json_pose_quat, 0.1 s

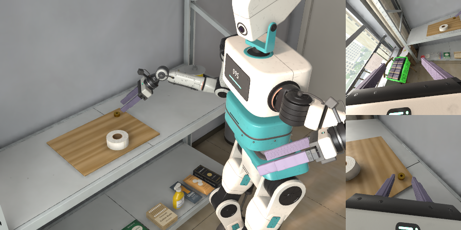R 469 -552 805, 74 -15 -66, -19 -98 0, 60. L 274 472 1226, 79 -35 -50, -57 -73 -39, 128. Base. Camera 727 1168 1904, -24 -80 -56, -96 29 0
{"right": {"position": [0.469, -0.552, 0.805], "rotation": [0.042, 0.906, -0.086, 0.412], "gripper": 0.060}, "left": {"position": [0.274, 0.472, 1.226], "rotation": [0.010, -0.783, 0.369, -0.501], "gripper": 0.128}, "base": [0.000, 0.000, 0.000]}

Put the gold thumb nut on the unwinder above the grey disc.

{"right": {"position": [0.477, -0.547, 0.803], "rotation": [0.036, 0.907, -0.078, 0.413]}}
